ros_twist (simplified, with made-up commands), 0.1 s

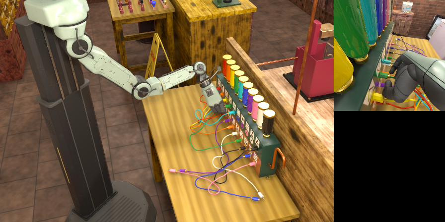R 475 556 129, 27 40 -87, 68 -73 -12, 10, tips 22 35 128, 23 77 130, 8 52 90, -13 48 80. Base. Camera 1251 -811 1331, -52 60 -61, 78 62 -6

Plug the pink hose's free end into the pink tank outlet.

twist: {linear: {x: -0.023, y: -0.041, z: 0.025}, angular: {x: 0.00, y: 0.00, z: 0.00}}
gripper: {position: 0.010}
thumb: {thumb_x: 0.000, thumb_y: 0.000, thumb_z: 0.000}
index: {index_x: 0.000, index_y: 0.000, index_z: 0.000}
middle: {middle_x: 0.000, middle_y: 0.000, middle_z: 0.000}
ring: {ring_x: 0.000, ring_y: 0.000, ring_z: 0.000}
cmd_vel: {linear: {x: 0.000, y: 0.000}, angular: {z: 0.00}}
